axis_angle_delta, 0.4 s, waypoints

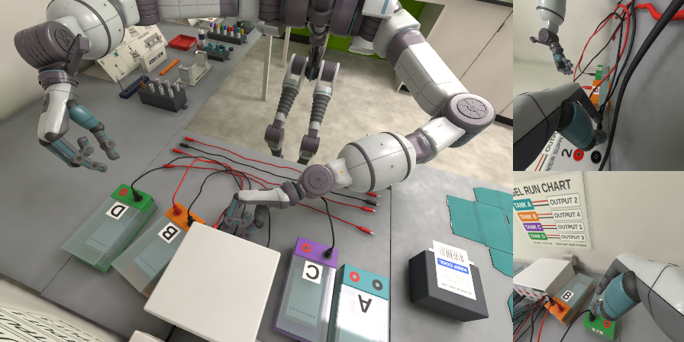R 946 -322 210, 0 57 -82, 100 -1 0, 6, tips 22 40 153, 24 77 155, 9 55 93. L 942 -15 34, 82 -20 -54, 0 94 -34, 6, tips 21 -39 153, 24 -77 155, 9 -55 82. Base. Camera 1173 101 632, -60 -17 -78, -33 94 4

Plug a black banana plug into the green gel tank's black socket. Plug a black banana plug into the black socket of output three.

right position: 0.0 0.0 0.0; gripper: 0.6; thumb: 0.0 0.0 0.0; index: 0.0 0.1 0.0; middle: 0.0 0.0 -0.1
left position: 0.0 0.1 0.1; gripper: 0.2; thumb: 0.0 -0.3 0.0; index: 0.0 0.2 0.0; middle: -0.1 0.0 1.1
base: 0.0 0.0 0.0
